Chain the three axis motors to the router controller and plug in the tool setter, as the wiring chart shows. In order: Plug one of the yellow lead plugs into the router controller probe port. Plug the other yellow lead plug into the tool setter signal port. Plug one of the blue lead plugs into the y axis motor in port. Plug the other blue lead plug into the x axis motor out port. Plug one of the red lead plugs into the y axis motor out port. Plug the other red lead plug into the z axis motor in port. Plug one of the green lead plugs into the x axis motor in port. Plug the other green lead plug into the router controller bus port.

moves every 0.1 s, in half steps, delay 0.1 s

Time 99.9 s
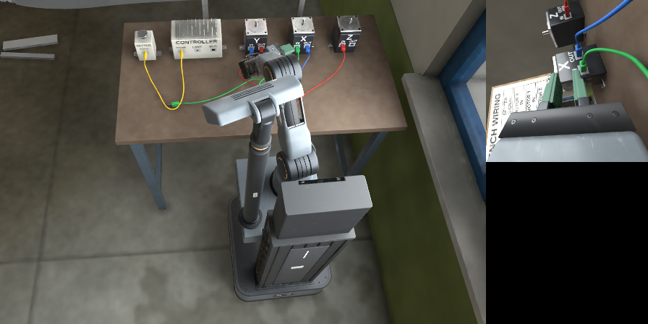C563 R545805523584515552483599499021e528741440

R401480452495514543500
R390494458494514544500
R388498459494514546500
R388502459493512547500
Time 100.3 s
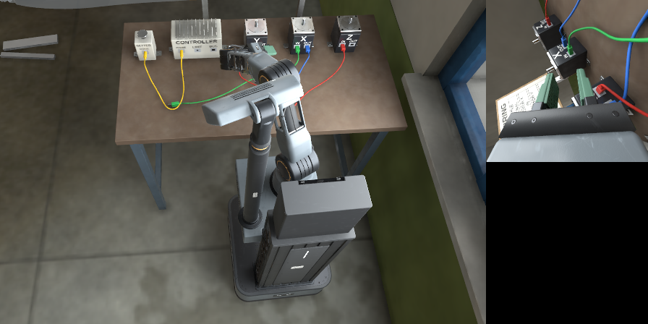C563 R523803514579543543452588499034e524738432

R386504458493512547500
R385506456492512545500
R386508458490512546500
R383510457491510548500
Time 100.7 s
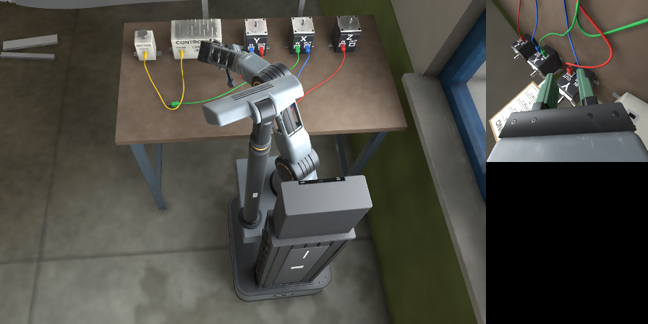C563 R498804504563570534426567499034e519739429

R383512457491510548500
R383514457491508548500
R383516457491508548500
R382518455491508548500
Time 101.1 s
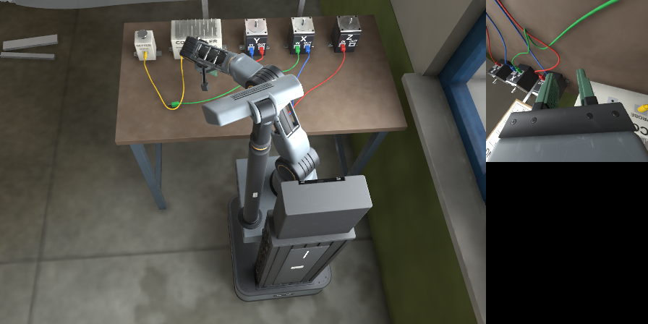C563 R473806495538589526408539501034e515740428

R383520457490506546500
R387526460489506544500
R398530465492504540500
R425538473495502530500
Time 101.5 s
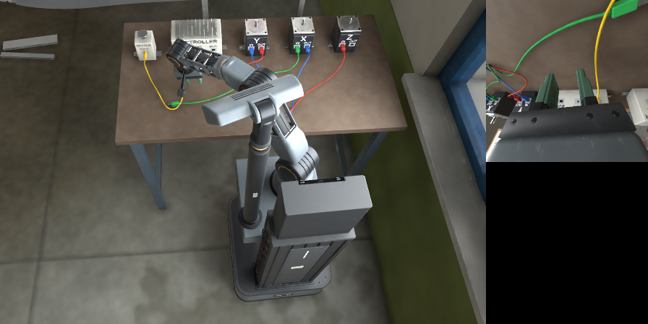C563 R450812487509598519400509503034e510742427

R455540483496502518500
R476532492498500510500
R489516497
R497504499
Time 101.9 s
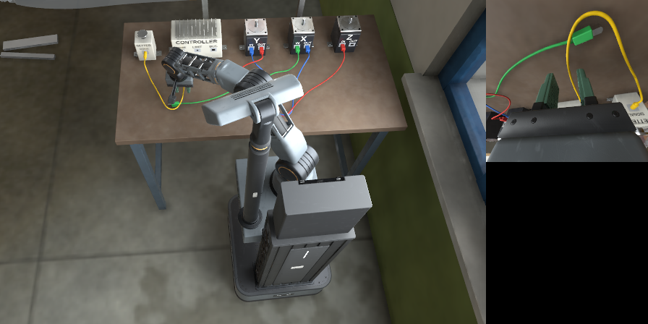C563 R443818484501598518400500503034e508744428

hold
hold
R500500500
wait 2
R500508500500500500492
R500518500
R500530500
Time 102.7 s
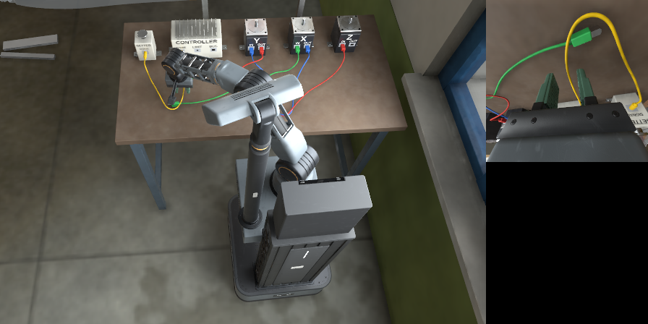C563 R443819484501598518400500503034e507745428

R499538498
R499532498
R500520500
R500510500
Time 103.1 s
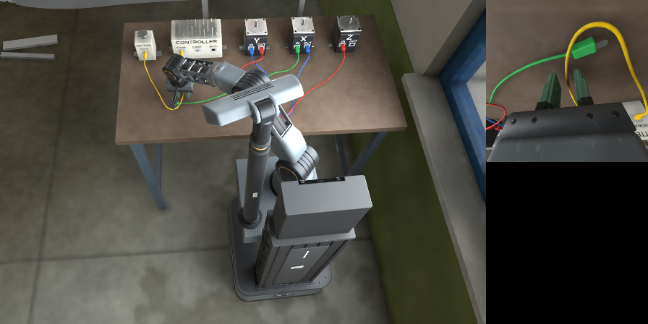C563 R443826484501598518400500503026e505746429

R500504500
hold
R500500500498500501480
hold
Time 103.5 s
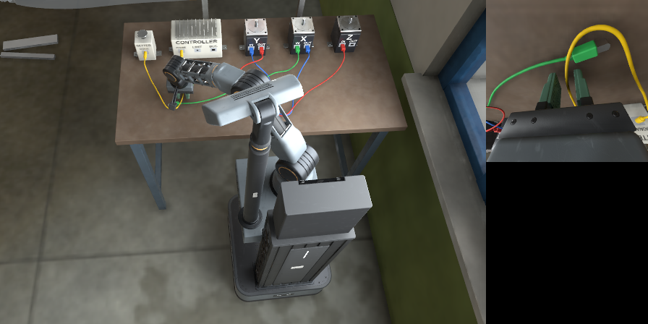C563 R443827484501598517400500503026e505746429

hold
hold
hold
hold
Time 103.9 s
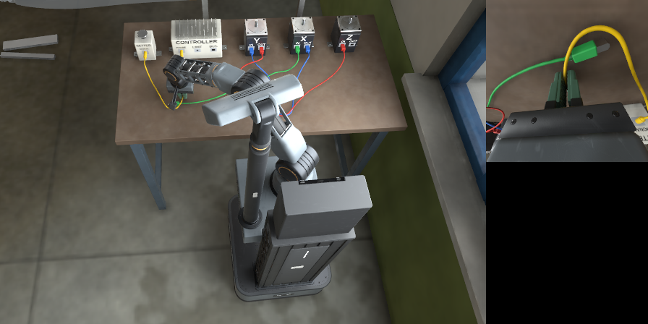C563 R443827484501599517400500503004e505746429

R500498500
R500492500500502500500
R496482502
R483474507500506500500
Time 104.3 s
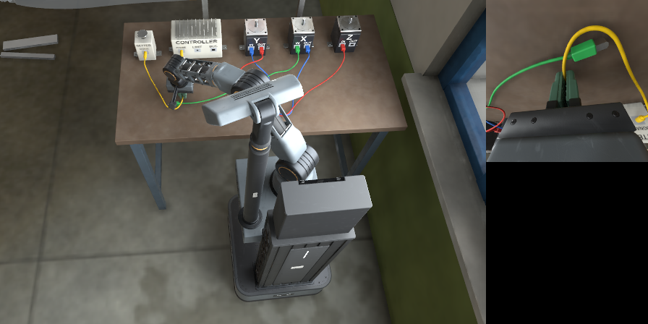C563 R442825484501599517400500504004e506746429

R469472514502512499500
R454482520502520499500
R440494522500524500500
R434504525500526500500
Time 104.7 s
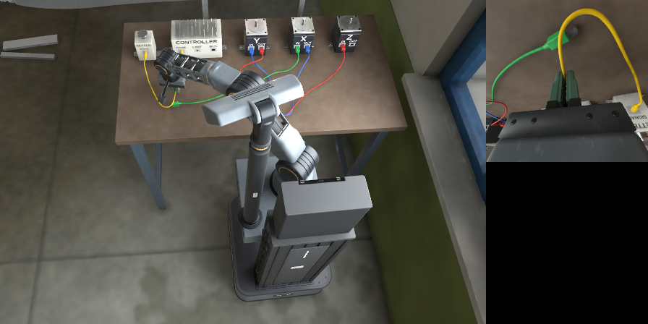C563 R433821488503599517402500517004e499753432

R437510526500526500500
R450520521501520502500
R464530514501514502500
R480528508500508500500
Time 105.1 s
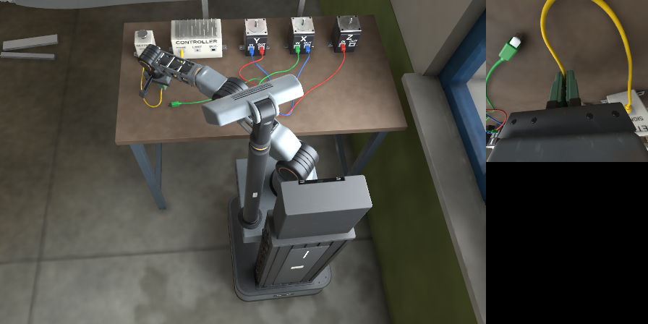C563 R422825492506599516405500533004e489768437

R489520506500504500516
R496508502
hold
hold
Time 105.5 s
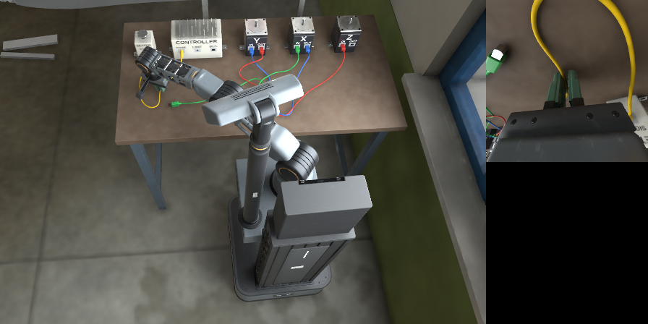C563 R421828493506599516406501534018e488772438

R500500500
hold
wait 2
R500486500
R500472500500498500500
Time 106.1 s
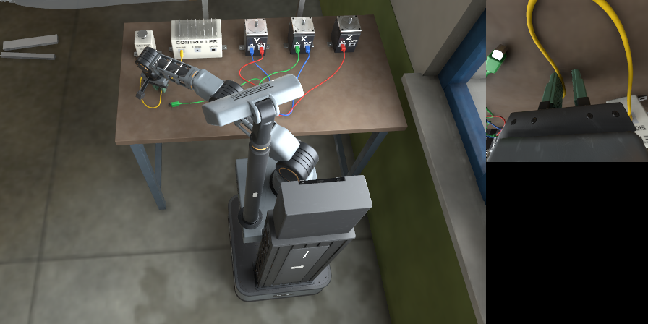C563 R421827493506599516406501534020e488771438

R505458493503486501500
R511454486506470499514
R518462477508452498500
R522480473511438499500
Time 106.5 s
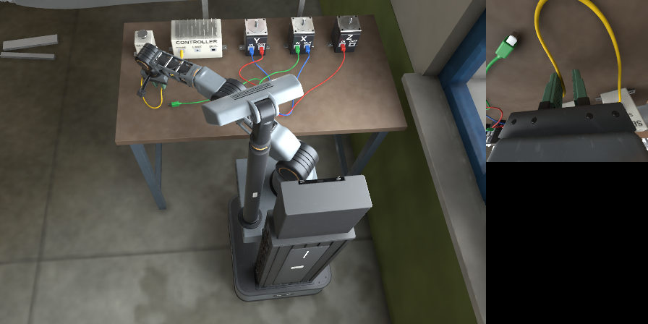C563 R422819491504598520402500519020e492762434

R525490474512430501500
R524490472510430502500
R523492475510430502500
R521494476509430504500
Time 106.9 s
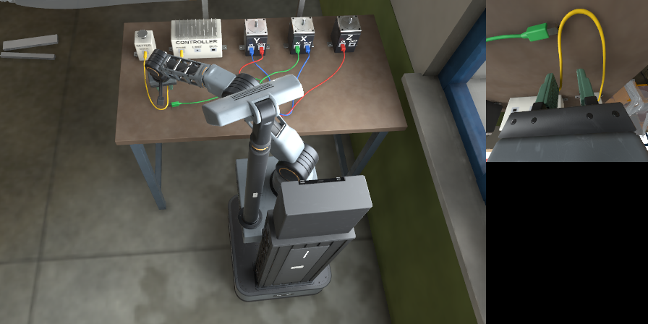C563 R427817485491596527405500469034e502748427

R522496477510430506500
R521498480508432507500
R519500481506432508500
R518502482506430508500
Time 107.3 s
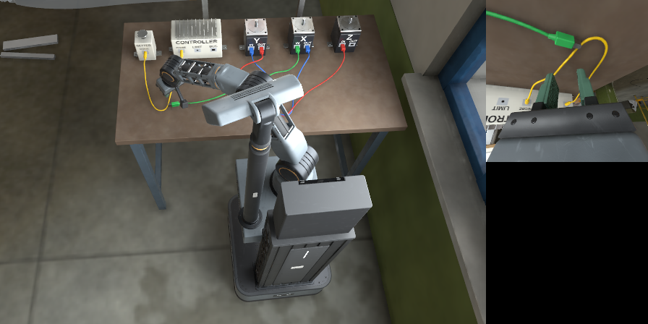C563 R432816480473593524433500426034e512740423

R518504482506430511500
R516504483504430512500
R515506485503432510500
R511506486500436509500
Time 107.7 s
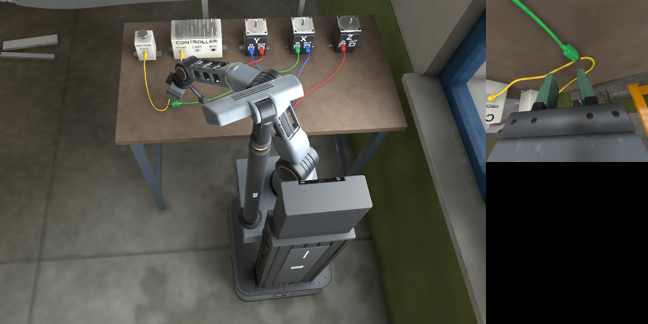C563 R435817476456589509479500402034e517738424

R507504487499448507500
R504504491499460507500
R503502494500476504500
R503500496501490502500
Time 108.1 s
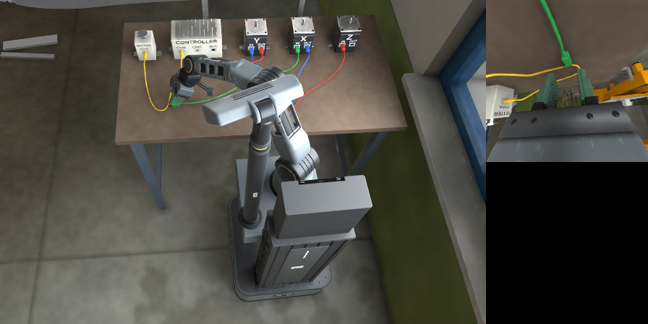C563 R436818474451587493513500401034e517738426

R502500499500496500500
R500500500
hold
hold
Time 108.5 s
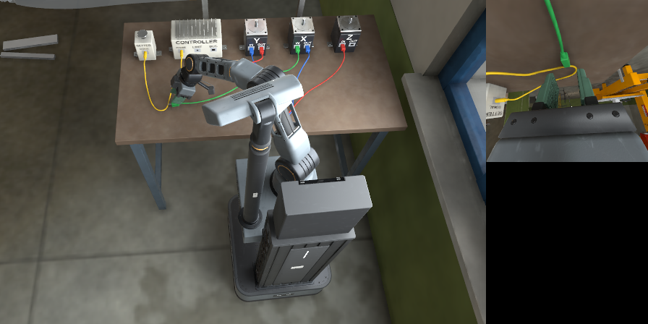C563 R437818474451587492516500401034e517738426

hold
hold
R500508500500496500491
R500518500500494500500
R501528502500496500500
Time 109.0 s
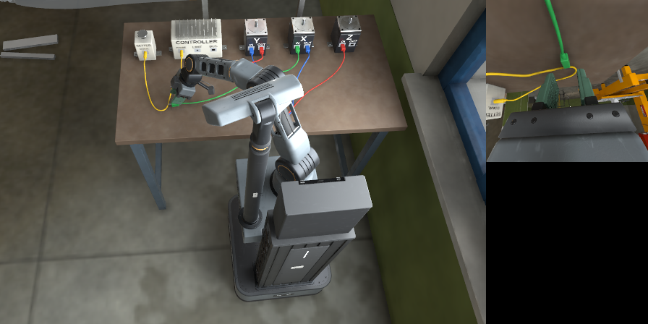C563 R436819474451587491518500402032e517739426

R500532500500498500500
R500532500500498500500
R502530499
R502520499
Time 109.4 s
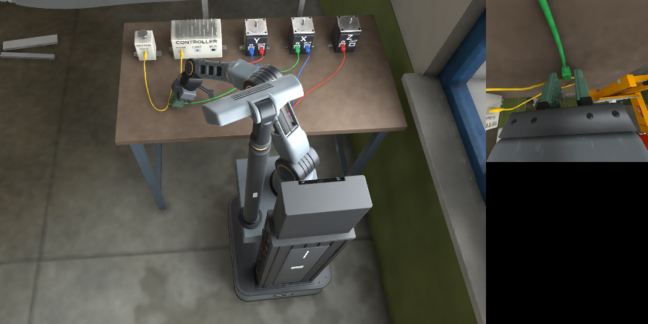C563 R436826474451587490520500402025e514741429

R500510500
R500504500
hold
R500500500500500500475
hold
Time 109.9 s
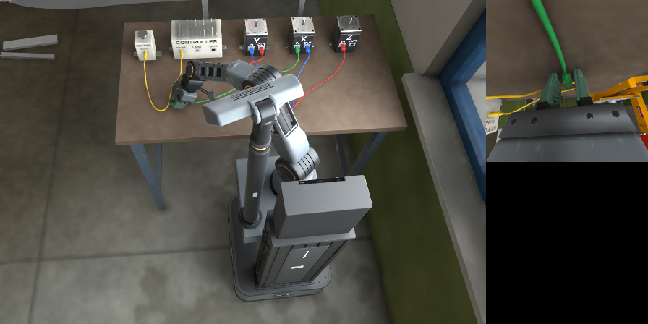C563 R436828474451587490520500402025e514741429

R500502500
hold
hold
hold
hold
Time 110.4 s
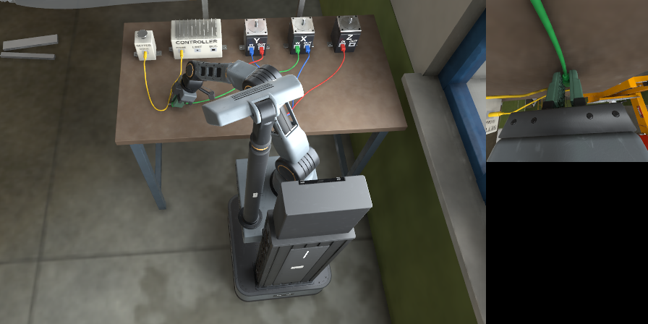C563 R436828474451587490520500402012e514741429

hold
R500490500
R500474500
R505450506495506498500
R512434514486516498500
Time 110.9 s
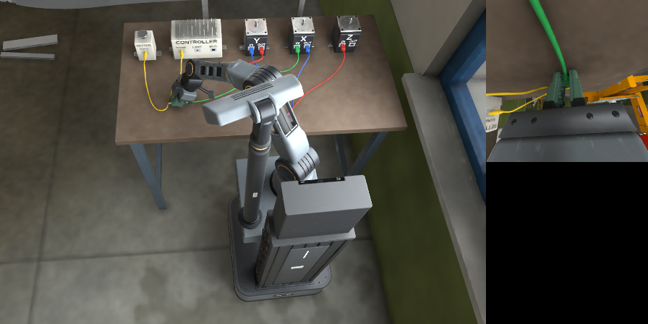C563 R437824474451587490519499402012e516740428

R526436529472532499500
R538448543459546499500
R544456549452554503500
R544462549452554507500
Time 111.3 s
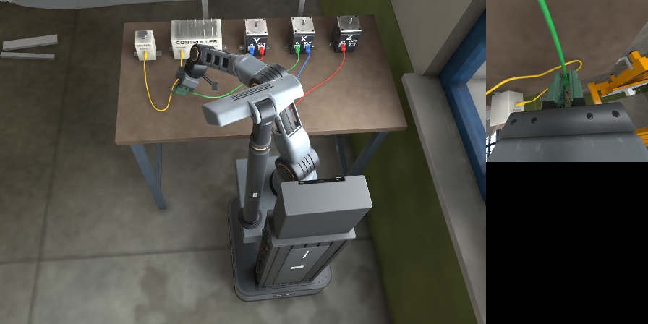C563 R443811481448584483493476403012e521739430

R543468548454554511500
R542472550454554515500
R541478549455554521500
R540482547457554527500
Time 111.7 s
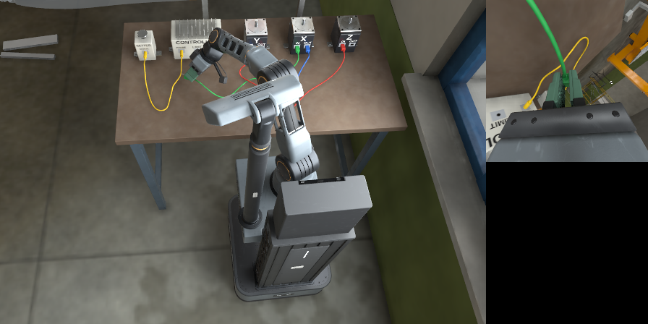C563 R452804491433571479462443427012e527739434

R539488549461554529500
R539492549465554532500
R537498550468554537500
R537500549471552540500
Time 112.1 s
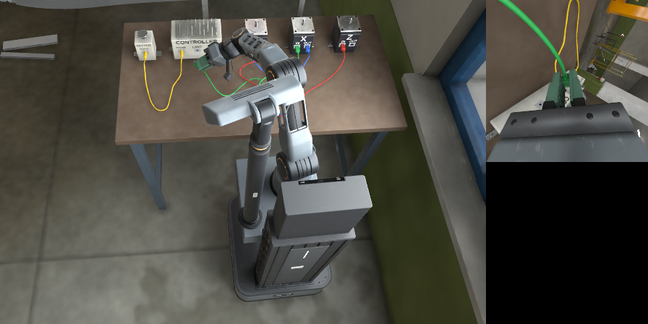C563 R461802502413548493457417465012e532739437

R535504550475552542500
R533508550478554545500
R526526554486552546500
R517544554490546541500
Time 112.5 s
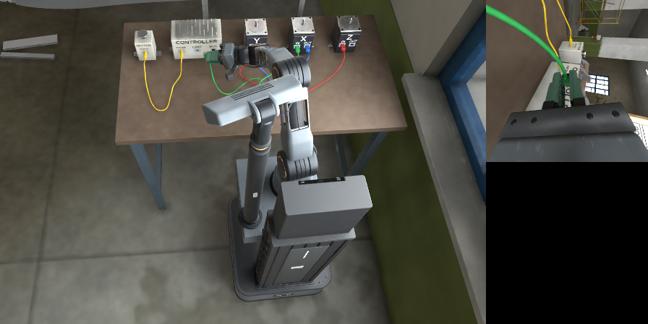C563 R468803513404518523480402494012e534741441

R508554545495534530500
R501552531499522519500
R496534518498510510500
R497516508500504504500
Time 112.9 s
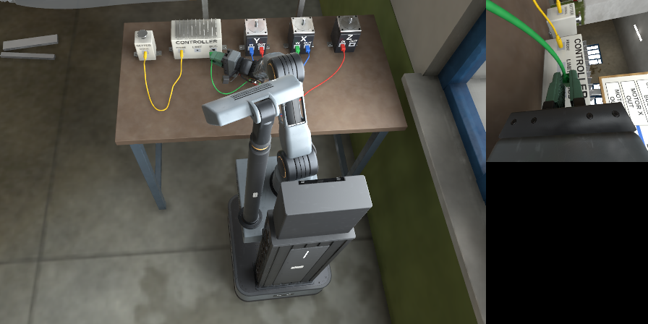C563 R470814522410501543499400500012e530748450

hold
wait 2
R500500500
hold
hold
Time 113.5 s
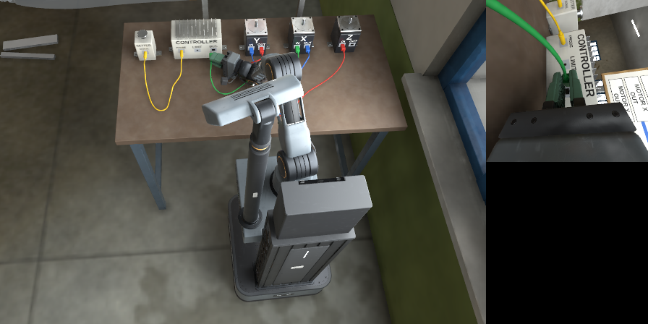C563 R470815522410500544500400500012e530749450

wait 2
R503504501
R506506503
R507504505
R507504505
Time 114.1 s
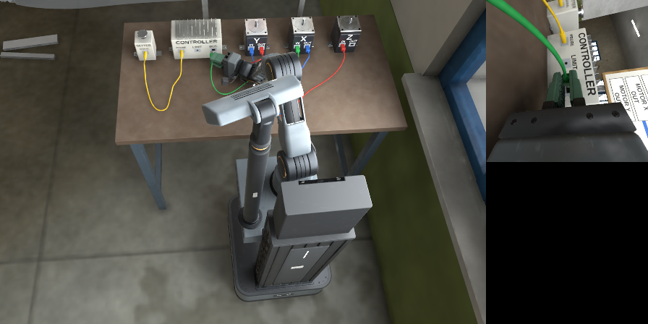C563 R471816523410500544500400500012e531750451

R505504506
R505504506
R506504508
R505504509
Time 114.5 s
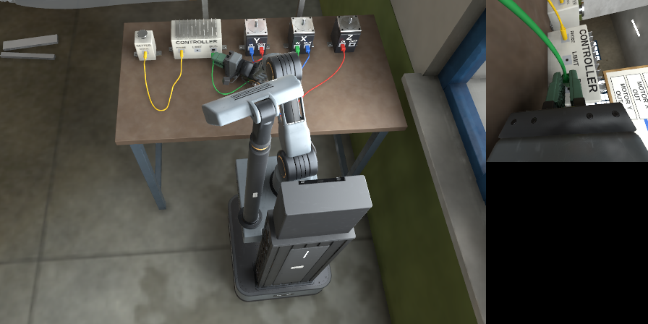C563 R472817524410500544500400500012e531750452

R501502511
R499502512
R500502513
R500500513
